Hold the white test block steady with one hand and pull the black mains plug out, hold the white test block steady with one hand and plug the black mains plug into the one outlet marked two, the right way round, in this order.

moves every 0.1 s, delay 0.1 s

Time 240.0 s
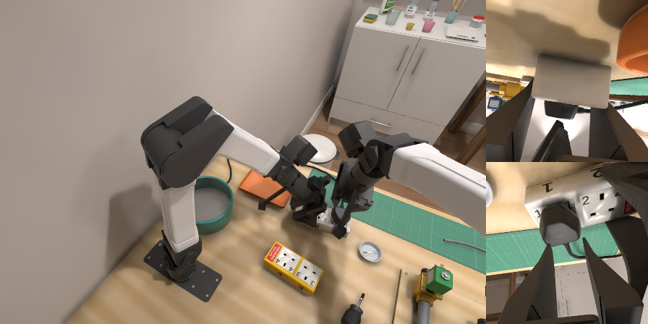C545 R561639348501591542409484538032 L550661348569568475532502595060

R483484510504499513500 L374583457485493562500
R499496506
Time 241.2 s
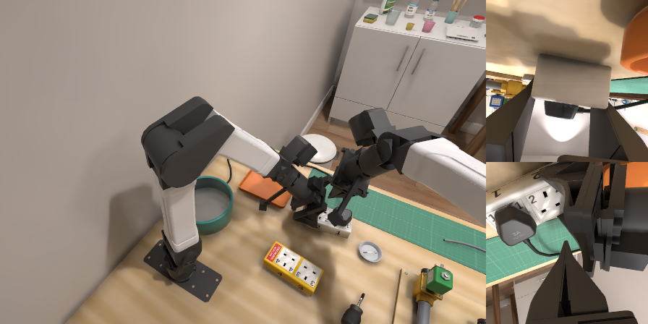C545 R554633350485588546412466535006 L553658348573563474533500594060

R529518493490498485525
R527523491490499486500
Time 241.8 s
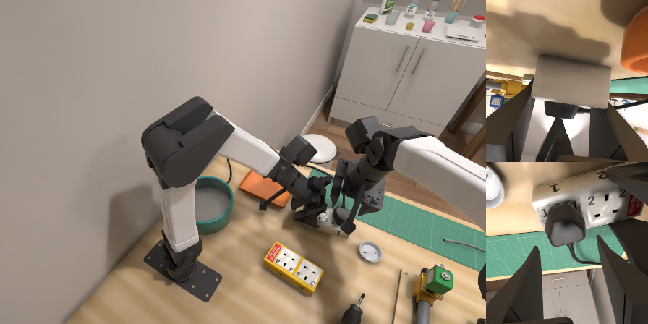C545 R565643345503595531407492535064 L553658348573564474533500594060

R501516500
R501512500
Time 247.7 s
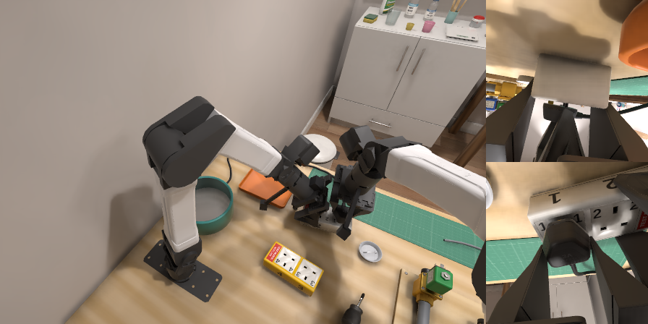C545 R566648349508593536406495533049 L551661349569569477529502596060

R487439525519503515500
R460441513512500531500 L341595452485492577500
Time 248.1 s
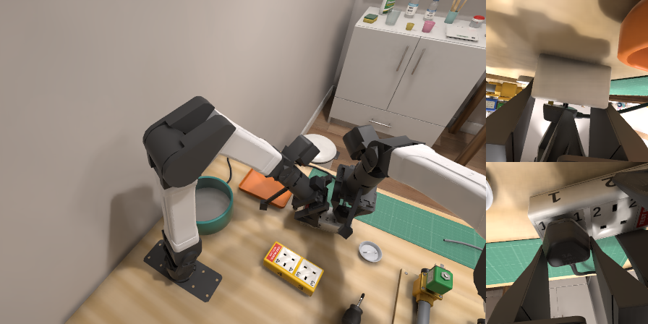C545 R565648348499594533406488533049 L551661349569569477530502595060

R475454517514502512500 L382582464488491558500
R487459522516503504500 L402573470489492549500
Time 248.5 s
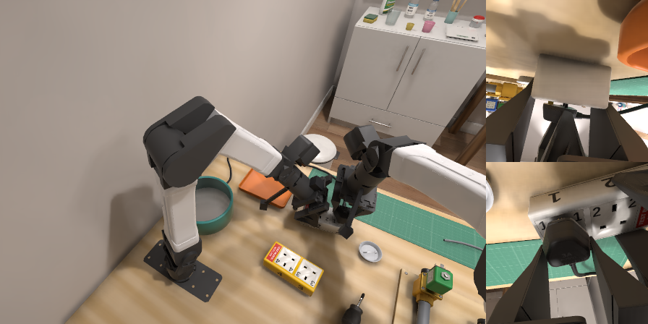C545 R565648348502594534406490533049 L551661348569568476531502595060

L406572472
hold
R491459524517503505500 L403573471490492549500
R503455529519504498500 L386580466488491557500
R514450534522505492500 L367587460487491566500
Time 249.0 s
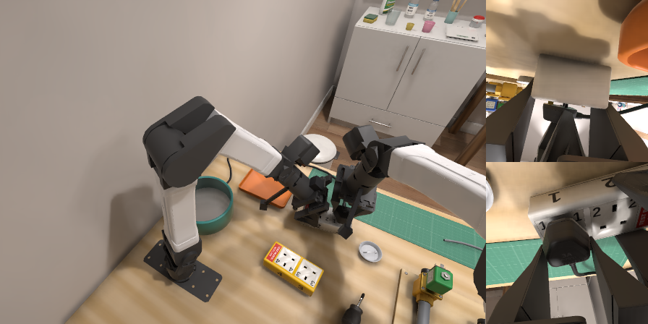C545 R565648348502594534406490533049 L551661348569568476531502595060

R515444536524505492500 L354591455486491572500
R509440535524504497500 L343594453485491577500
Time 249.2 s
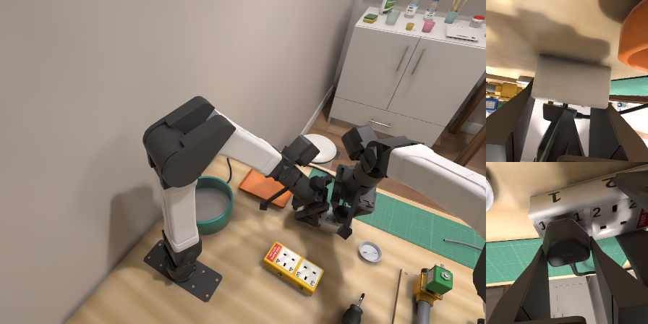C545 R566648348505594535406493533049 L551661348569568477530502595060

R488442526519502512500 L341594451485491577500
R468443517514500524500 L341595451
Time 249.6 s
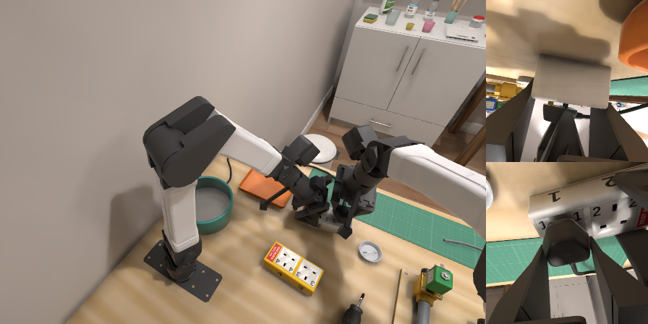C545 R565648348501594534406489533049 L551662349569569477530502596060

R485442525519503508500 L344594452485491576500
R498441532523504499500 L350592455486491573500
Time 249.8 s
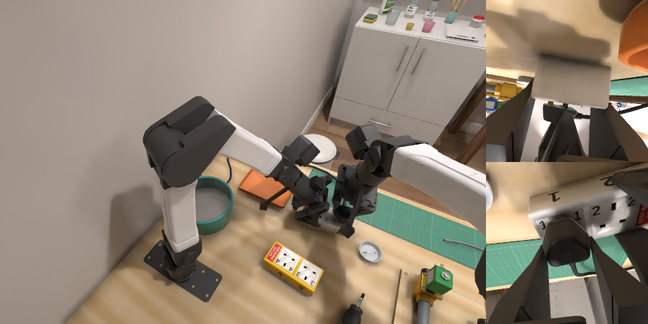C545 R565648348499594533406487533049 L551662349569569477530502595060

R496448530521504501500 L372584462487492562500
R489455526517503507500 L393577470489493552500
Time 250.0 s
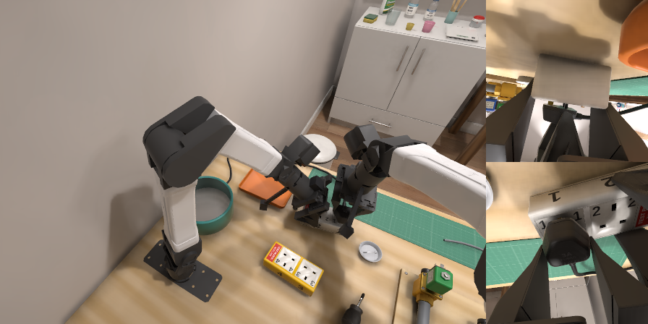C545 R566648348503594535406491533049 L551661349569569477530502596060

R487456525516503509500 L398575471489493550500
R489456525 L398575471489493550500
hold
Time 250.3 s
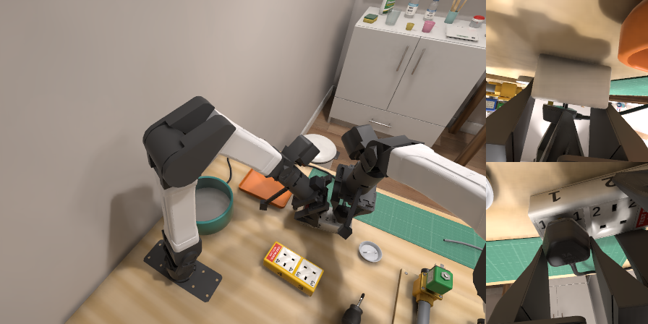C545 R565648348503594534406491533049 L551661349569568477530502595060

hold
R475452518513501517500 L381582465488492558500
R463447511510500524500 L365587459487491566500
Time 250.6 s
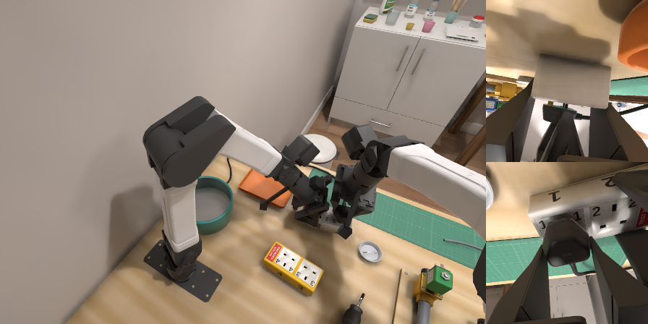C545 R565648348503594534406491533049 L551661349569568477530502595060

R461442512511500525500 L352591456486491572500
R465438517514500520500 L342594453485491576500
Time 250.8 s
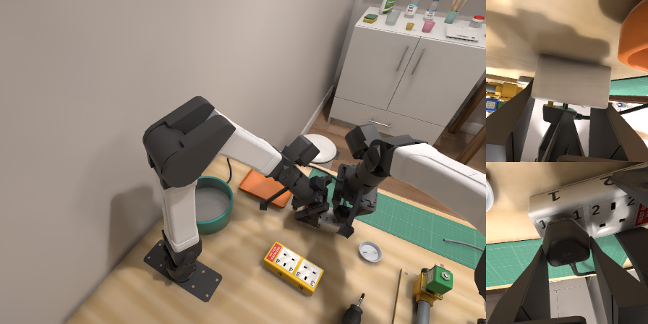C545 R565648348499594533407487533049 L551661348569569477530502595060

R492434530522503502500 L341594453485491577500
R517431541529506487500 L341594453
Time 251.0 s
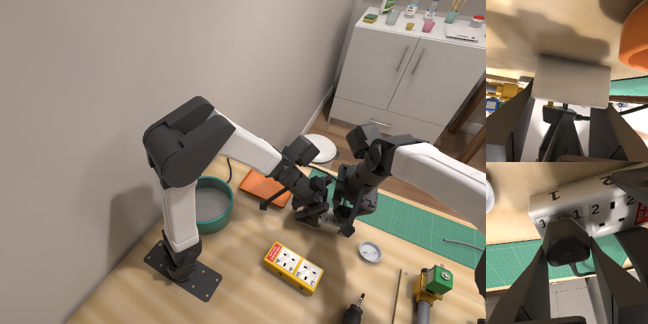C545 R565646348499594533407487533049 L551662348569569477530502595060

R521442541528506486500 L341594453485491577500
R504467521514503497500
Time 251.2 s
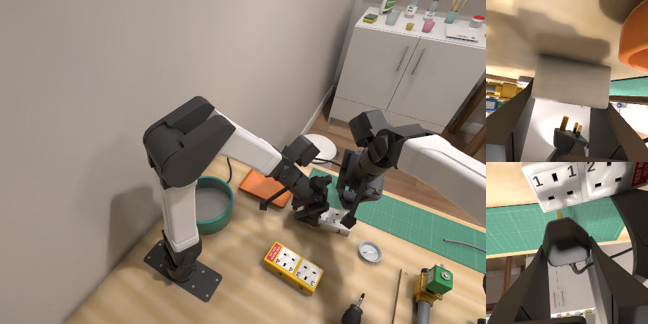C545 R570635355512586549407493535049 L551662349569569477530502595060

R470492496499496519500
R445502481490492534500
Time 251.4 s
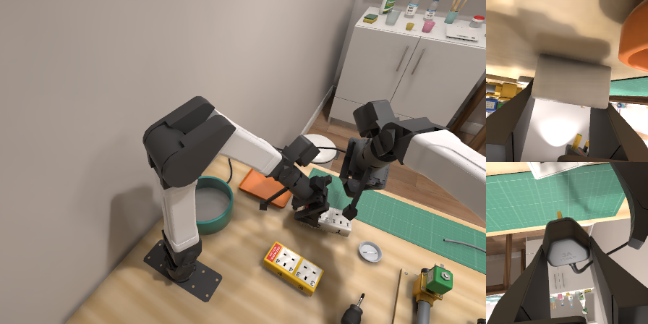C545 R569632357512584553407491535049 L551662349569569477530502595060

R458502484491494526500 L344594454485491576500
R486501496498498508500 L351592456486491572500
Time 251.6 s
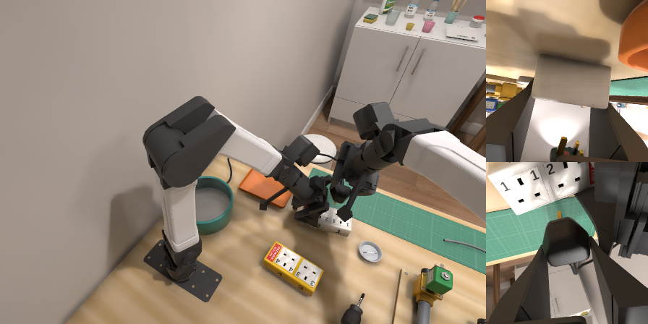C545 R560633353491588546409473533049 L551662349569569477530503595060

R501507504502499496500 L375584464488492562500
R510514507502501490500 L398576471489493552500
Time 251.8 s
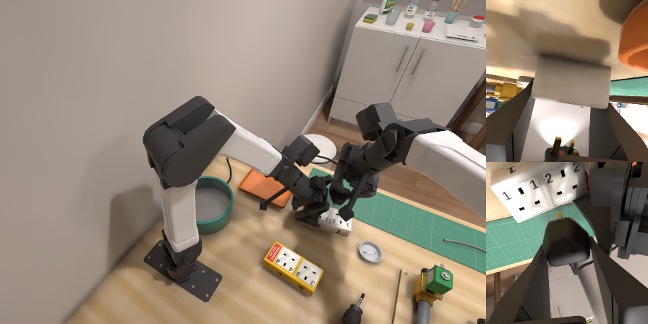C545 R560634353490589545410473533049 L551661349569569477530502595060

R508512506501501492500 L402574472489493549500
R502507504 L403575473
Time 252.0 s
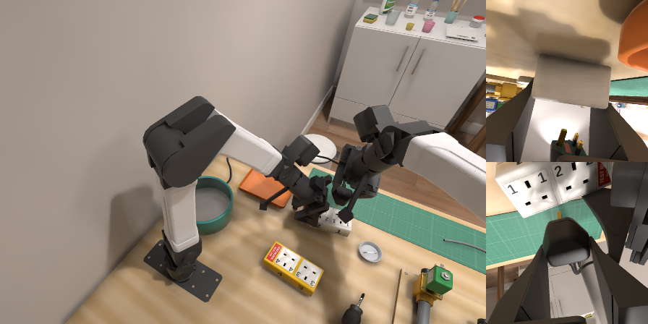C545 R563636354497589546408479534049 L551661349569568477530502595060

R498503503501499499500
hold
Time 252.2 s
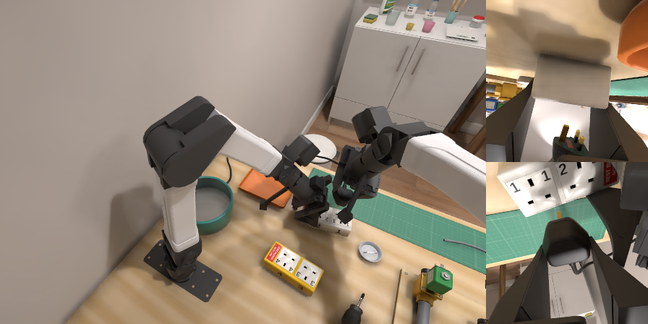C545 R563636354498589546408480534049 L551661349569568477530502595060

L402575472
R499503502 L406572473490493547500
R498503501499499499500 L426557478492494537500
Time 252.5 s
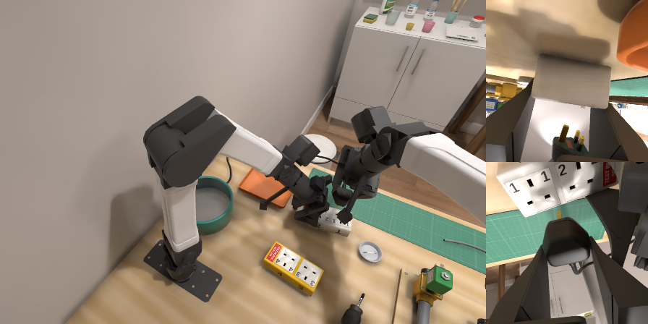C545 R563636354498589546408481534049 L551661349569569477530502595060

R498503499497499499500 L449540484494497525500
R498502499496500499500 L469524489496499514500
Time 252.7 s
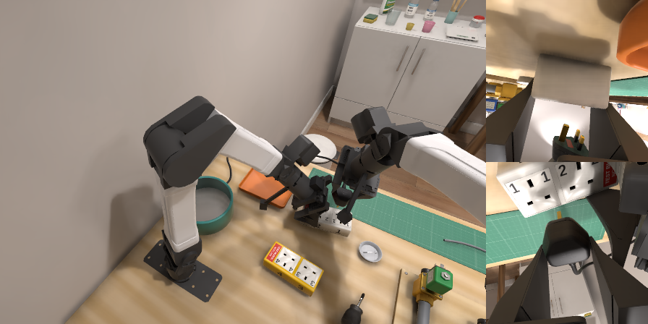C545 R563637354498589545408481534049 L552660349570568477530501595060

R497500500496500499500 L487510494498501505512
R496499498493499499500 L490508495498500503500
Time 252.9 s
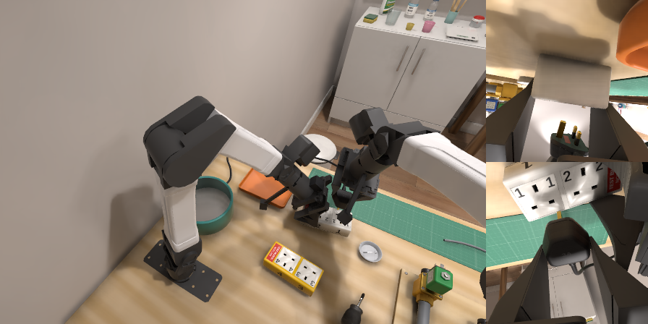C545 R563638353499591542408483534049 L553659349571567477531500595060

R495501495491498498500 L489508496
R495502494491498498500 L484507497498500502500
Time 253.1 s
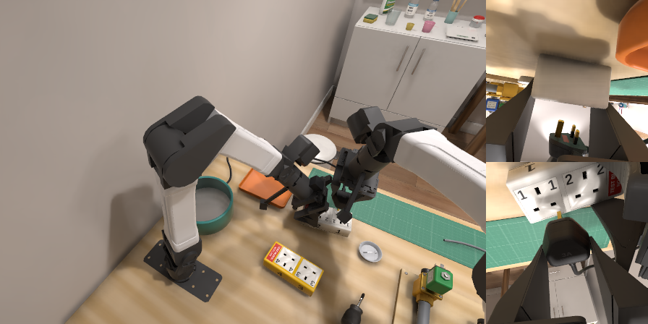C545 R563638352499593537407485535049 L553659349572565476532500595060

R495503495493499498500 L479506499497500500500
R494502499496500499500 L475502502496500496500
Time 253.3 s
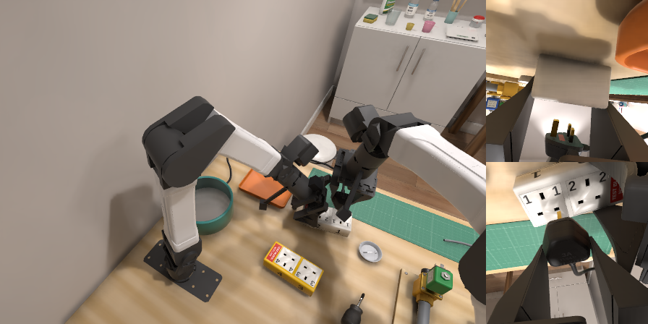C545 R562639350500595531407489534049 L552659349572565476532500595072

R491503501 L479495505496500493500
R487504502500500499500 L483492506497500492500
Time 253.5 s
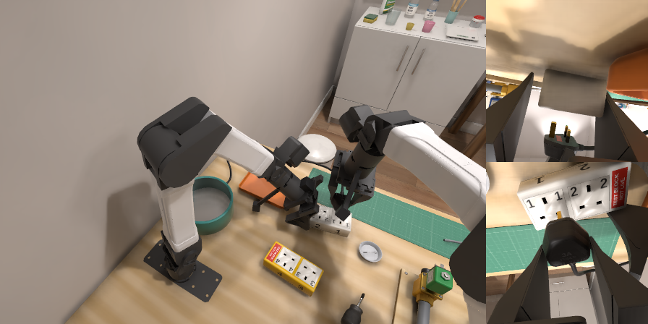C546 R561639350501596528407491535049 L547660349573563474531502595072

R483505503 L488493505498501493460
R482505503 L492496502499501496460
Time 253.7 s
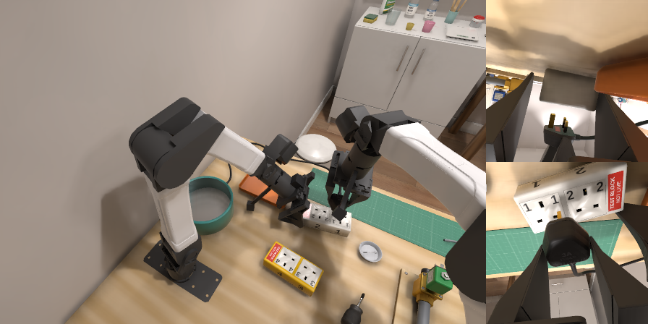C546 R560640350502596527407492535049 L543659351576559473531503595072

R483505503 L496497500499500498460
R486505505501500500500 L498498498499500499490
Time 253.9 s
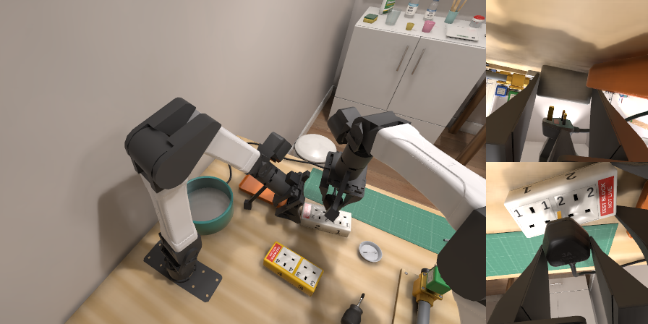C546 R556641350502596528407492535049 L542658352578557472532503595060

R488505508502500501500 L498499498499500499490
R491505507 L499498498499500499490
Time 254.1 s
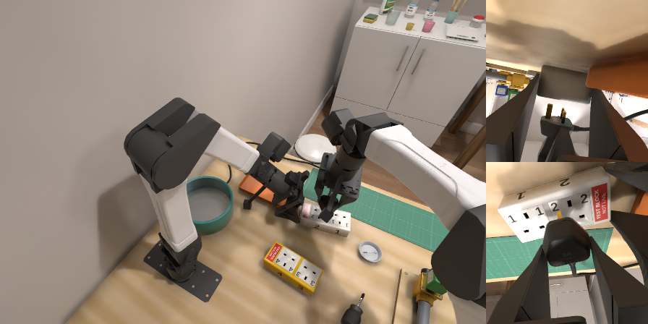C546 R554642350502596528407492535049 L542658352578557472532503595059

R493504506 L499498498
R494502505502500500500
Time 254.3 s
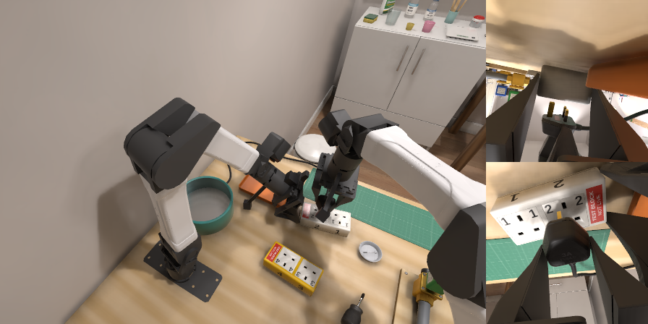C546 R553643351502596528407492535049 L542658352578556472532503595059

hold
hold
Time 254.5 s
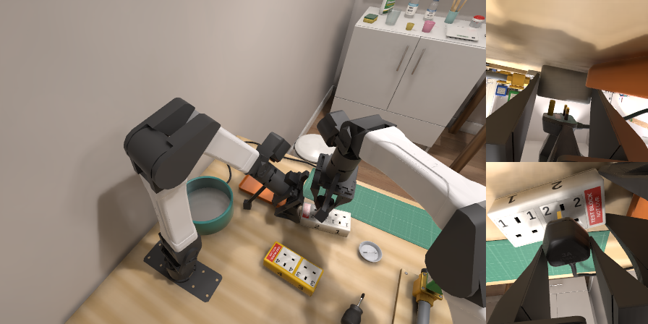C546 R552643351502596528407492535049 L542658352578556472532503595059

hold
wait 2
R497501502500499501500 L499498498499500499510
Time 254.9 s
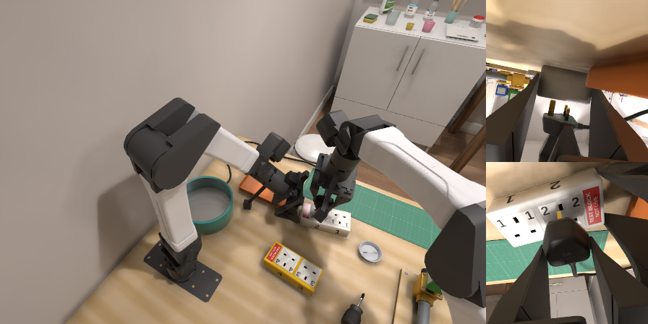C546 R552643351502596528407492535049 L542658352578556472532503595059

R496502500 L499498498499500499509
R495505500499497501500 L501496497499501498500
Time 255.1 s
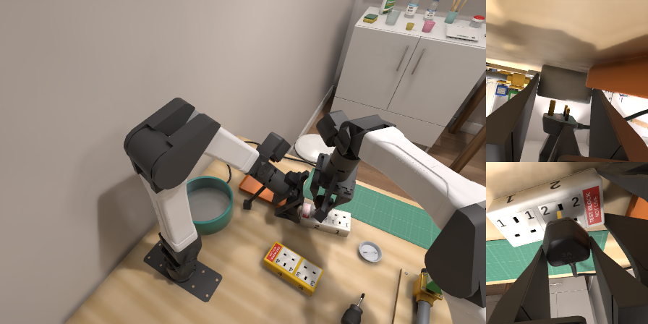C546 R552643351502596528407491535049 L542658352578556472532503595069

R496507500499497500500 L504494496499501497500
R496507500499497500500 L506492497499500496500
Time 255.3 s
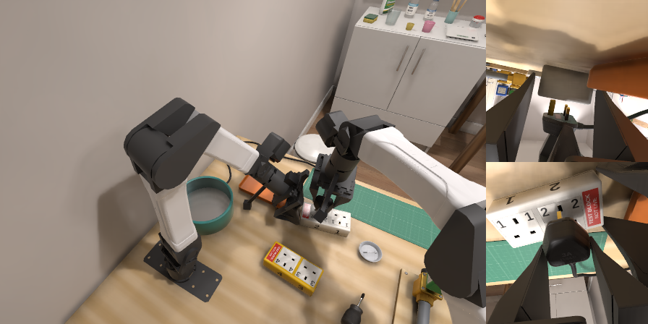C546 R552644351501596528406491534049 L542658351578556472532503595068

R496504501500497501500 L506492498500500495500
L505494497
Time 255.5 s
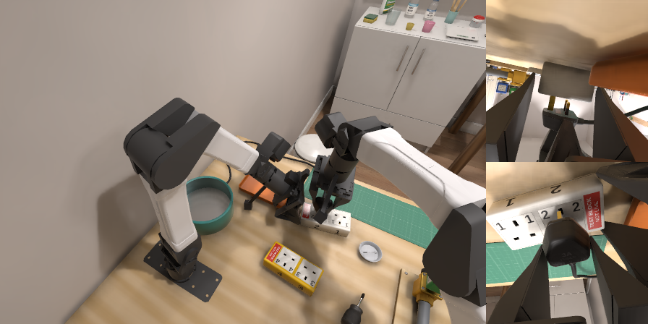C546 R551645351501596527406492533049 L543657351579554472532503595068

hold
L501497497
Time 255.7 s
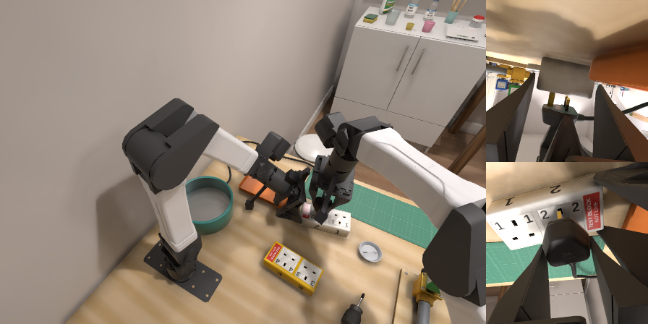C546 R551645351500596527406491532049 L544656351580553472532502595068

L501497498499501499460
L501497497499501499460
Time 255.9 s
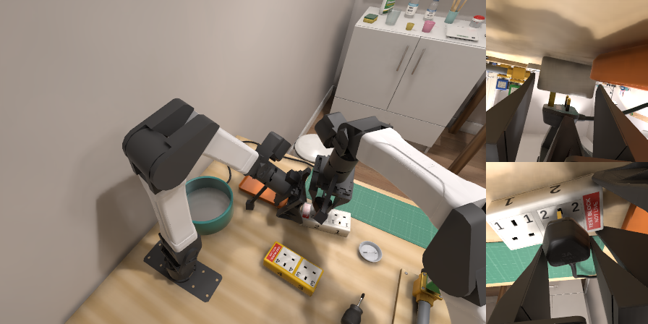C546 R551645351500596527406492532049 L544656351580553472532502595068

L501497497500501499460
L501498498500501499490
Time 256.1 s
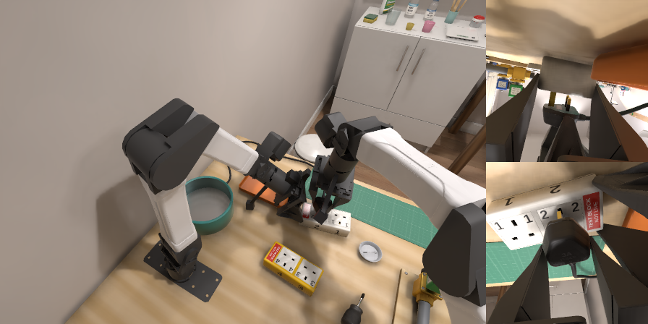C546 R551645351501596527406492532049 L544656351580553471532502595060

L500498498500501499490
L500497498500501499490
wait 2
R497502500
R496502500501499501500
R496504500
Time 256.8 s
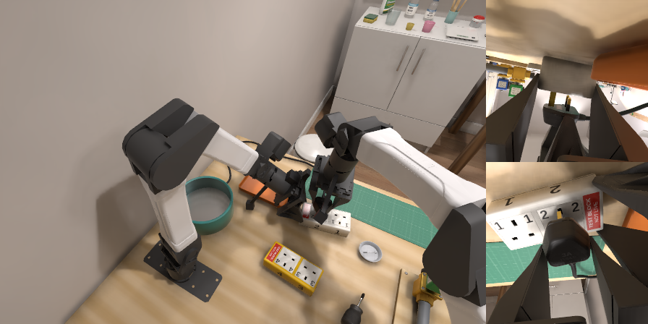C546 R551645351501596527406492532049 L544656351580553472532502595060

R497506500502499501500
R497505500
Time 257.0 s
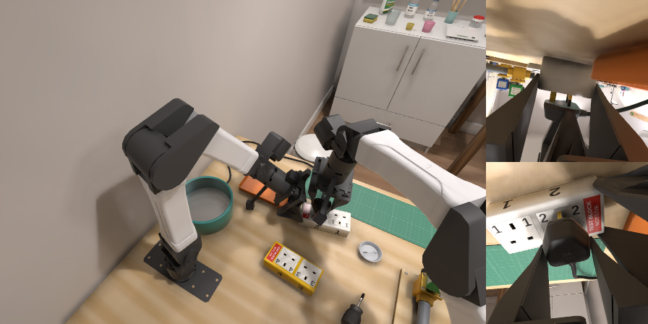C546 R551646351501596527406492532049 L544656351580553472532502595060

R497505499
R497507500
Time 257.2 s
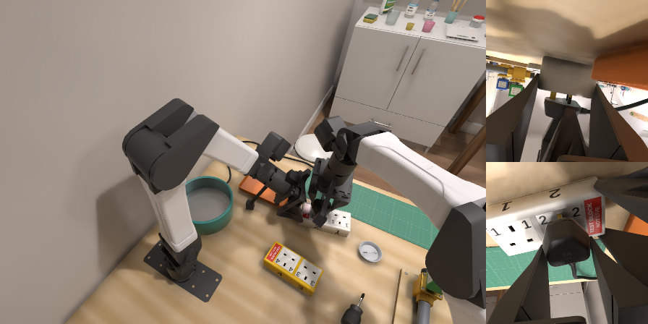C545 R551647351500596529406491532049 L544656351580553472532502595060

R497507500
hold
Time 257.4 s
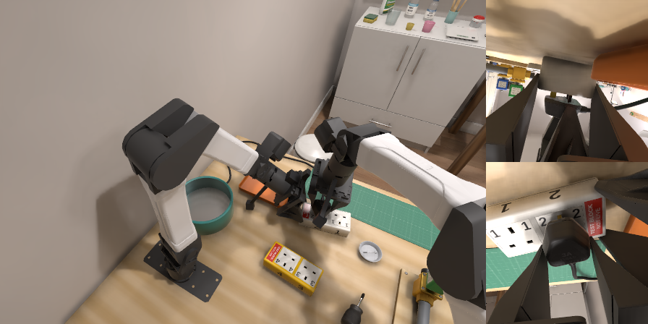C545 R551648351500596529406491532049 L544656351580553472532502595060

hold
R500514496497499499500
R502523492494500498500
R504531487491500496500
R506540483488499495500
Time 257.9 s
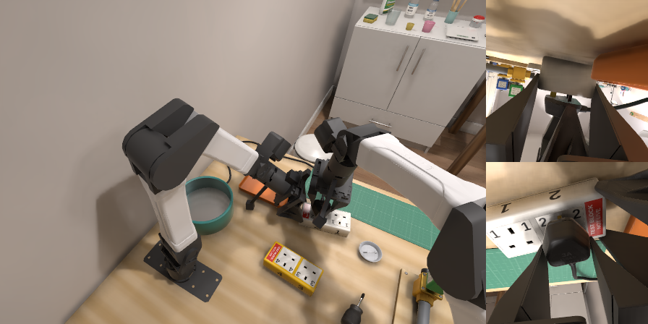C545 R551648351500596528406491532049 L544656351580553472532502595060

R508542481487499495500
R506540482
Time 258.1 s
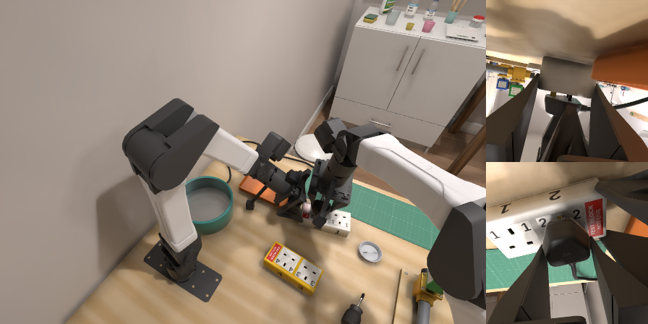C545 R551649351500596528406491532049 L544656351580553472532502595060

R503525488492499497500
R502510496497500499500
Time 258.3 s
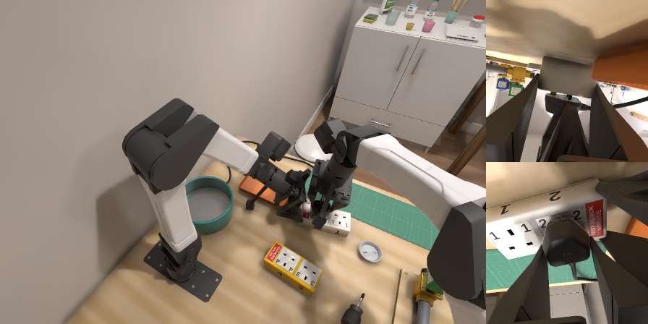C545 R551648351500596529406491532049 L544656351580553472532502595060

R501508497498500499500
R499508496
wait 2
R499504498499500500510
R498501499500501500507
R498499500
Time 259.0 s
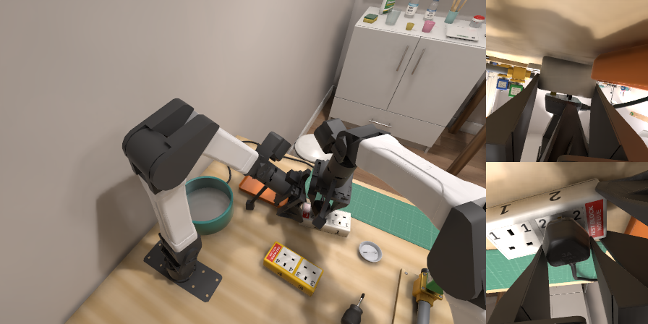C545 R551648351500596529406491532050 L544656351580553472532502595060

R498498500499500500500
R498495501
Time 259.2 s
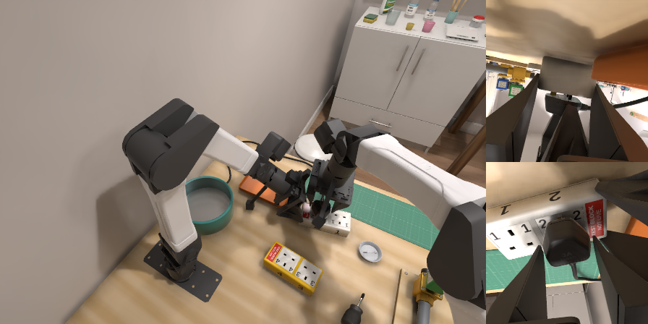C545 R551648351501596529406491533056 L544656351580553472532502595060

R498494502500499501460
R498497501500499501460
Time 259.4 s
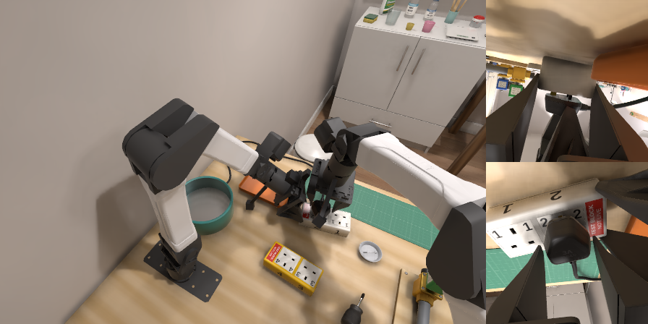C546 R551647351501596528406491533056 L544656351580553472532502595060

R496499501500499501490 L501498498
R497499501500500500490
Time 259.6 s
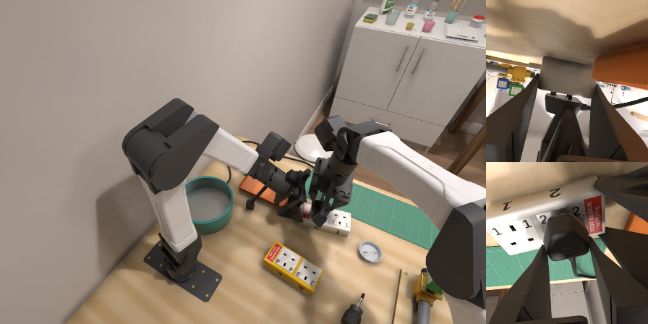C546 R551647351501596528406491533047 L544656351580552471532502595060

R498499501500500501490
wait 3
R500519494495500498500 L494508496498499504500
R506538487490501494500 L486518495496497510500
R524555481487500484500 L477527492494496516500
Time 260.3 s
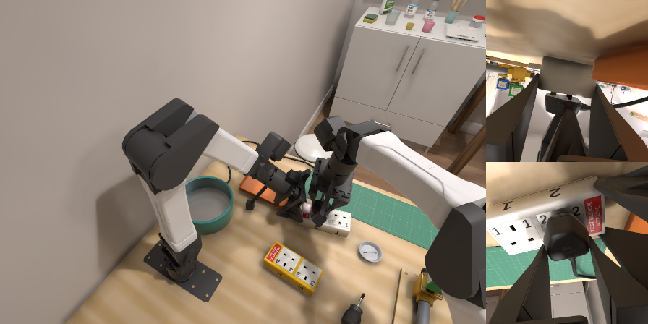C545 R551647351501596528406492533047 L544657351580553472532502595060

R536571473482500477500 L468537488491495521500
R518583454471501488500 L460544483490494525500
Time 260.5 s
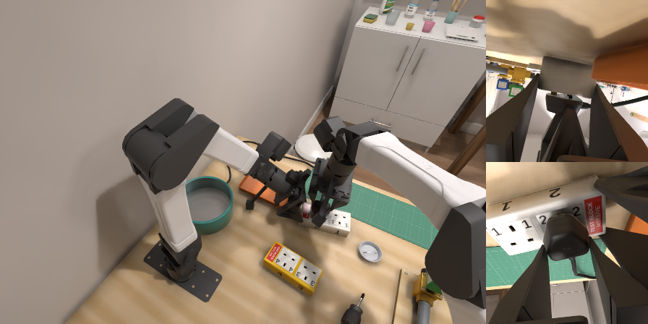C545 R552648351503596528406493533047 L543657351579554472532503595060

R501592434459502501500 L454549480489493529500
R519594416452500492500 L453550480489493529500
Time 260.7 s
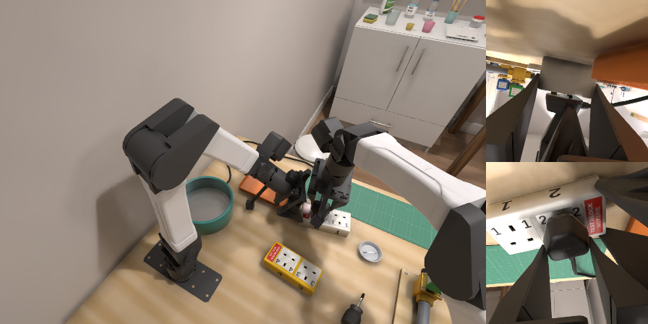C545 R551649351503596527406493533047 L543657351579554472532503595060

R539591412452497478500 L453550481
R525588448470499481500
